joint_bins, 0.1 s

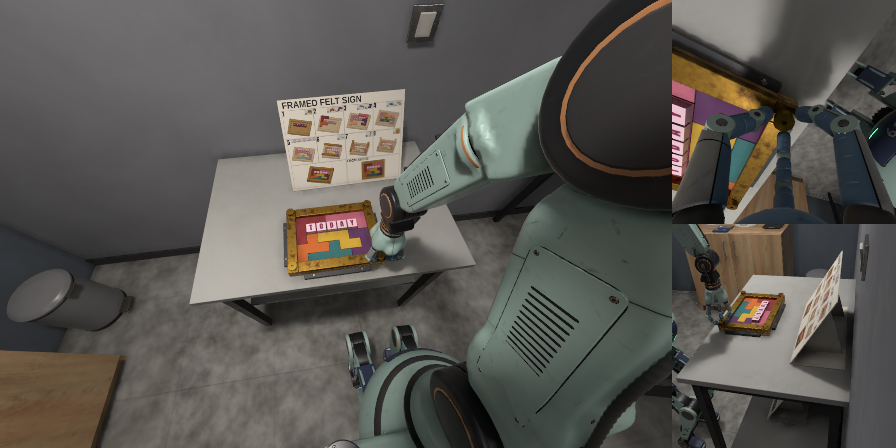R joints -6 9 137 -2 23 -169, 297 31 53, 1 0 -100, -100 6 -1, 30, tips 0 -23 147, 20 12 147, -20 11 147. Torso joints 203. Base. Camera 45 200 656, 52 -7 -85, -14 -99 0

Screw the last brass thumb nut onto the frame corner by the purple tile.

128 128 128 128 128 138 14 128 128 128 128 128 128 128 128 128 128 128 128 128
